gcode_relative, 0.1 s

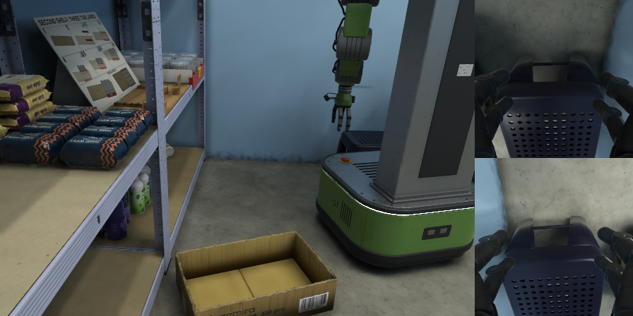R 396 -347 281, 0 1 -100, -97 25 1, 100, tips 18 -58 147, 18 57 147, -18 58 147, -18 -58 147. L 481 -26 281, 0 0 -100, 97 -26 0, 100, tips 18 58 147, 18 -58 146, -18 -58 147, -18 58 147. Base. Camera -1055 862 817, 89 -23 -39, -24 -97 3

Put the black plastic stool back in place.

T1 G91 G1 X2.4 Y2.0 Z-16.4 A0.0 B0.0 C0.5 S99.9
T2 G91 G1 X-2.0 Y2.2 Z-16.3 A0.0 B0.0 C0.5 S100.0
